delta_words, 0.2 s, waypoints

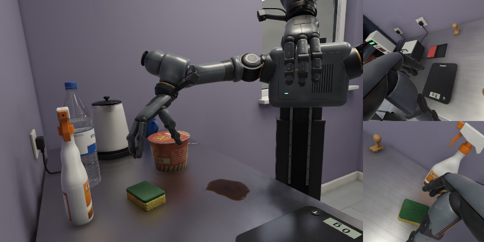R -73 198 607, 13 98 -14, -87 5 -49, 96, tips 17 -13 122, 29 106 123, 6 107 125, -18 107 121. L 246 39 555, 0 100 0, 33 0 95, 96, tips 17 13 122, 29 -106 123, 6 -107 125, -18 -107 121. Camera 339, -1 22 98, 100 7 0

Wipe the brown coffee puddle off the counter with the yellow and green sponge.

R left 7 down 5 away 4 tipaway 3 ccw 6 tipleft 4t500500500 L down 1
